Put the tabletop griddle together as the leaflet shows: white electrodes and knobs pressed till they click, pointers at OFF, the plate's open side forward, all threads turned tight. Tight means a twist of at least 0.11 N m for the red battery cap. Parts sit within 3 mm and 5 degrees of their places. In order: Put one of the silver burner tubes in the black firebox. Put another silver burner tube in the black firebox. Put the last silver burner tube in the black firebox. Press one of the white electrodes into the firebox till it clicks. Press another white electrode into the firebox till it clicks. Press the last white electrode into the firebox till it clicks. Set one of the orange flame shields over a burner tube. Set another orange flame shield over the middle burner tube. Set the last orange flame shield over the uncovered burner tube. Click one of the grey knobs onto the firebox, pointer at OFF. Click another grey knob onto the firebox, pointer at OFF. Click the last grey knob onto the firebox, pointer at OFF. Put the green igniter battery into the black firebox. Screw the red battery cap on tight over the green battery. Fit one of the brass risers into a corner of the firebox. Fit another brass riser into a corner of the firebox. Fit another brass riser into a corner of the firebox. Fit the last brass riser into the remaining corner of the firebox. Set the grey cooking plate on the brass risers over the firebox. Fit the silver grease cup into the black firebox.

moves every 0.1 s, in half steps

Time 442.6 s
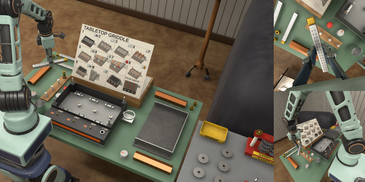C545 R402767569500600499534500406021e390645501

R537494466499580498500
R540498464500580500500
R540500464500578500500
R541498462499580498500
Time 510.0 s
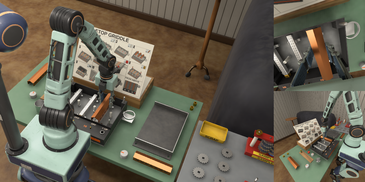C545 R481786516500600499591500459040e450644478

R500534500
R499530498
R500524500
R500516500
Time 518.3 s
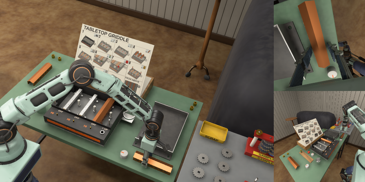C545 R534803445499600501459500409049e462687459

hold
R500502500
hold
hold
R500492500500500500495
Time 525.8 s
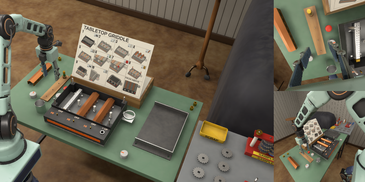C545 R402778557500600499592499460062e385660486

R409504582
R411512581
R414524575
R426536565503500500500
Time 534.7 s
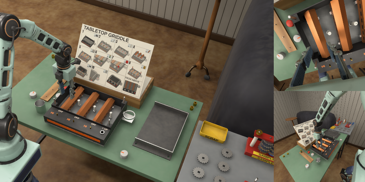C545 R430778523499600500585500447053e395648471

R474484535499550498500
R468496543499564498500
R463500547500570500500
R462500548502574499500
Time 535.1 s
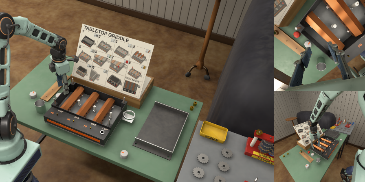C545 R423776533500600499551499414058e389651475

R462502548502574499500
R467508544500568500500
R471516537501558502500
R478528529503544500500
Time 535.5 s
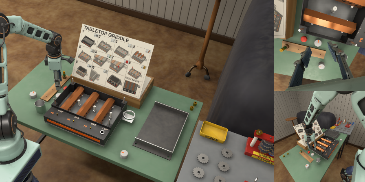C545 R416779542500600499506499400058e382656481

R483542520502532499500
R491550511500516500500
R498548504501506502500
R502534499
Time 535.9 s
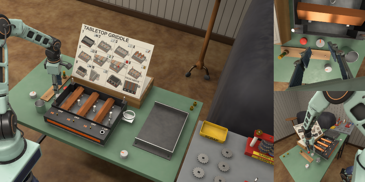C545 R414789544499600499494499400058e380661487

R502522499
hold
R498504501
hold
hold
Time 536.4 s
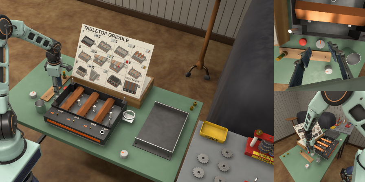C545 R414791544499600500494500400058e380663488

R500502500
R500508500
R500518497
R500526497500498500500
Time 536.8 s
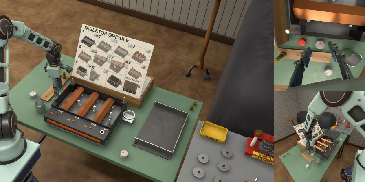C545 R414793543499600500495500400058e381663489

R500534497
R500538497500498500500
R499536498
R499530498500500500471
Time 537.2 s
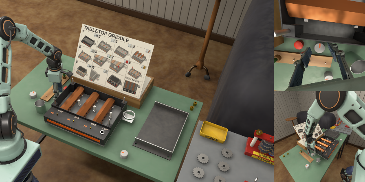C545 R414801543499600500496499400058e382667493

R500520500
R500512500
R500506500
hold
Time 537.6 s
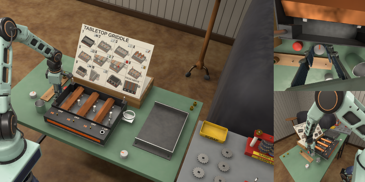C545 R414803543499600500496500400036e382669494

hold
R500492500
R499478498500498500490
R499456498
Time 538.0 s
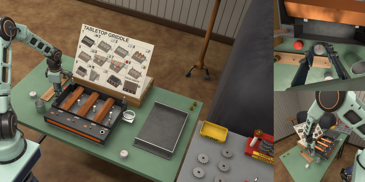C545 R414800543499600500497500400036e382667493

R495436497500498500500e481468469
R481424487499492498500e477458454
R467418476499482498500e478448440
R449422462500472500500
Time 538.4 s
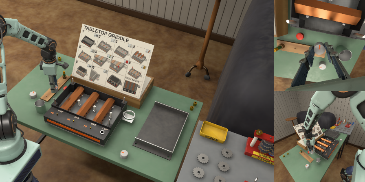C545 R409783539500600500506500400035e378658483

R436430446498462501500
R432452432497450500500
R437472422497440500500
R454488418498432501500
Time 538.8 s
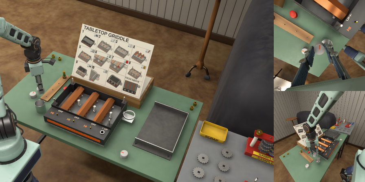C545 R395774524500600500544500410035e376646465

R478496419498428501500
R509500421498428501500
R536500425497428500500
R564500433497432500500
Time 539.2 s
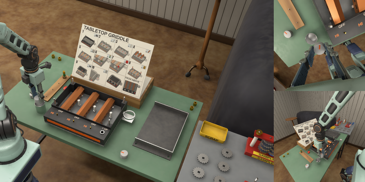C545 R399774507500600500584500446035e383640452

R581500444497436500500
R586502456497446500500
R581506466499456498500
R565520474499468498500
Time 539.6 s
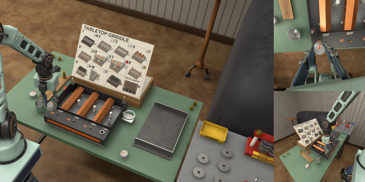C545 R416775498499600500598501481035e390639448

R547530484499480498500
R526528494500490497500
R510520497502496499500
hold
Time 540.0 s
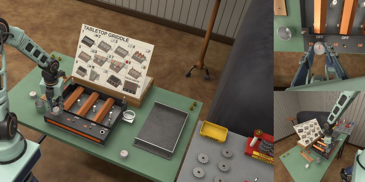C545 R421781496500600500599500488035e392640453

R500502500500500500500
hold
hold
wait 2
R501504502500498500500
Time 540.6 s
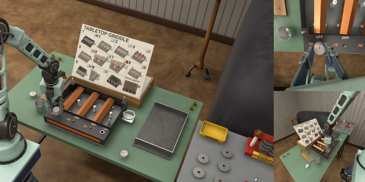C545 R421781496500600500599500488035e392640453

R501508502
R498510501
R500508500
R500508500
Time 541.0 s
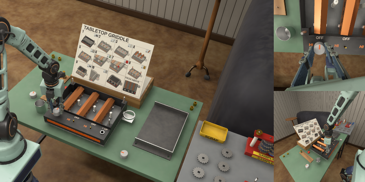C545 R421783497500600500599500489035e393641455

R500510500
R500510500
R500508500e496504511
R500508500e496504511
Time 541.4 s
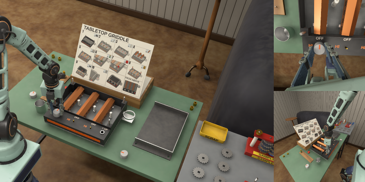C545 R421785497500600500599500489035e393642457

R500508500e499504508
Re501502504
R500502500
hold
hold
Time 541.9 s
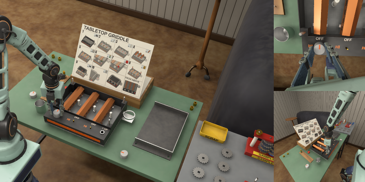C545 R421786497500600500599500489035e393642459

R500506500
R500514500
R500520500
R500524500
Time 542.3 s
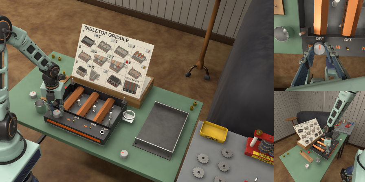C545 R421786497500600500599500489035e393643459

R500524500
hold
hold
hold
R500514500
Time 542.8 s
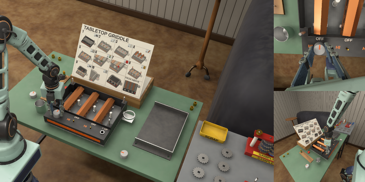C545 R421786497500600500599500489035e393643460

R502508499
R500502500
R500498500
hold
hold
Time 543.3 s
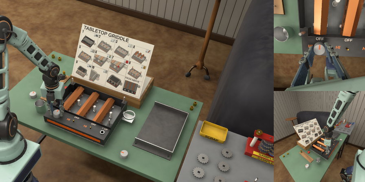C545 R421786497500600500599500489035e393643459

R500500500500500500500
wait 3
R500500500500500500512
hold
hold
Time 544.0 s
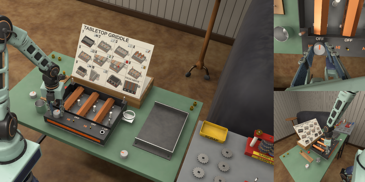C545 R421786497500600500599500489043e393643459

hold
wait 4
R499500498
hold
hold
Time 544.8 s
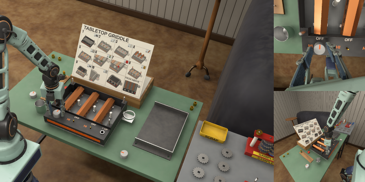C545 R421786496500600500599500489048e393643459

hold
R500492500
R501478502
R500458506
R495444512500498500500
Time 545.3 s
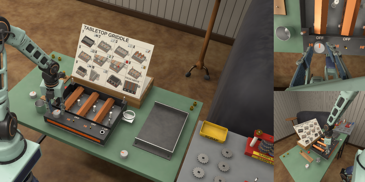C545 R421782497500600500599500489048e392641454

R489436527500494500500
R482438547498490501510
R472456569498484501500
R459476585500478500500
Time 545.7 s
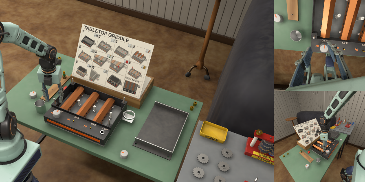C545 R417769506499600500600501497058e390639449

R444502595500476500500
R432522597500474500500
R423540592500472500500
R415554585501472502500
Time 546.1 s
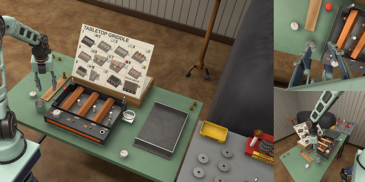C545 R403772527500600498599500516058e385645464

R409564575501472502500
R410568563503474500500
R419562547503480500500e463544552
R436550533503484500500e468536540
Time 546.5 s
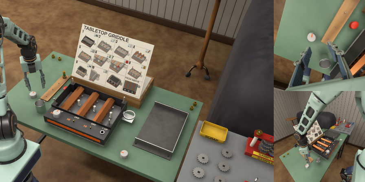C545 R385786541501600498594500534058e378655479

R457534521501488502500e479524525
R473520512
R488510505501498502500
hold
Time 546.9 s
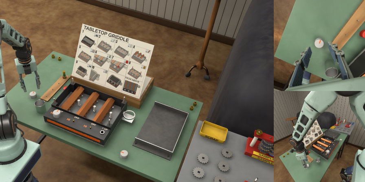C545 R378791544500600499592500539058e375659483

R500500500
hold
hold
R500504500
R500510500
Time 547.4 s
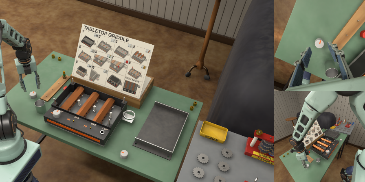C545 R378791544500600499592500539058e375659483

R500518500
R500526500
R500534500
R501540502
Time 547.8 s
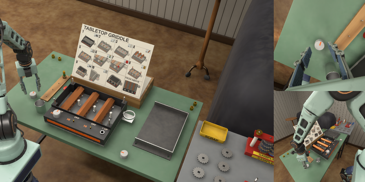C545 R378796544500600499592500539058e375662486

R501536502
R500528500502502499472
R499520498
R500512500
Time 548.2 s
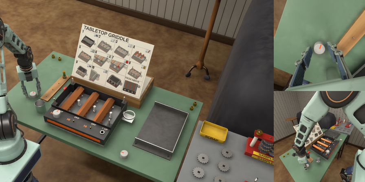C545 R378803544501600499592500539048e374665489

R500506500
hold
R500502500
hold
R500502500500500500490
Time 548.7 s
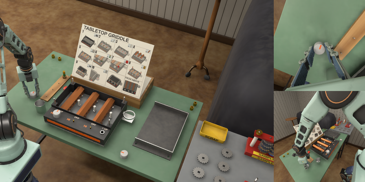C545 R378803544501600500592500539036e374665490

hold
hold
hold
hold
R502492499
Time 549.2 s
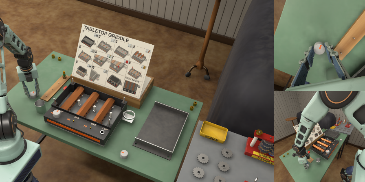C545 R378803544501600500592500539036e374665490

R506476498
R519452492
R538430483498502501500
R562416471498506501500
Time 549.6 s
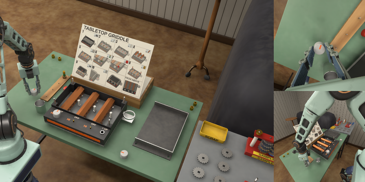C545 R382794542500600500592500538036e377659484

R581410460500508500500
R597408447500508500500
R606410436497508500500
R607416428497508500500
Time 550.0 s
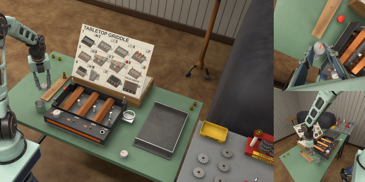C545 R402774531499600500595500533036e386647467

R604424422499510498500
R599450416499510498500
R593482411497510500500
R590516405497510500500
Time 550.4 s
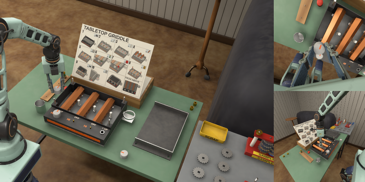C545 R423764513499600500597501526036e393640451

R583540403499508498500
R570554409499508498500
R556556421499508498500e519506516
R542552435
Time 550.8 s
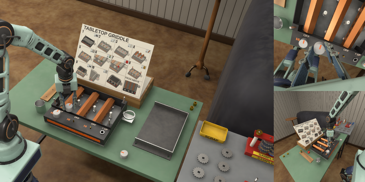C545 R438774494499600500598501519036e398640450

R528540455499502498500
R515528474499502498500
R508518491
R502508499
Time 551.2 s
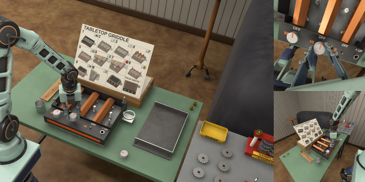C545 R442781487499600500598501518036e401642454

hold
hold
hold
hold
R500502500500504500500
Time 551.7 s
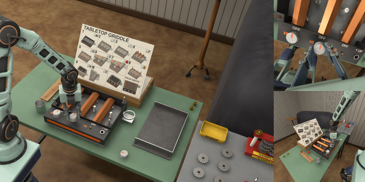C545 R442781487499600500598501518036e401642454

R499506498500508500500
R499510498500508500500
R500512500
R500512500
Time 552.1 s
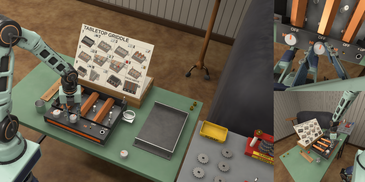C545 R442783487499600500599501514036e402642455

R500512500
R500510500
R500510500
R500508500
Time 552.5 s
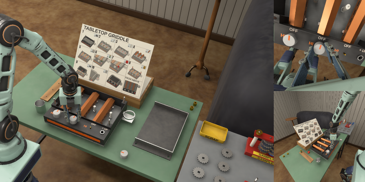C545 R442785487499600500599501514036e403643457

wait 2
R500500500
hold
R500504500
R500510500
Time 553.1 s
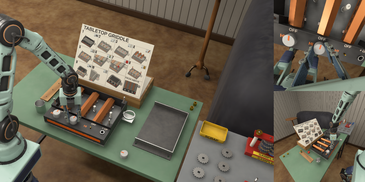C545 R442786487500600500599500514036e403644458

R500516500
R500522500
R500522500
hold
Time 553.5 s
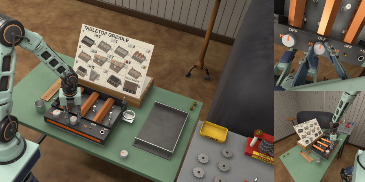C545 R442786487500600500599500513036e403644459

hold
R500516500
R500508500
R500504500
R500500500
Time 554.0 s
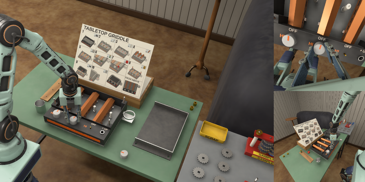C545 R442786487500600500599500513036e403644458

R500498500
hold
hold
R500498500498500501512
hold
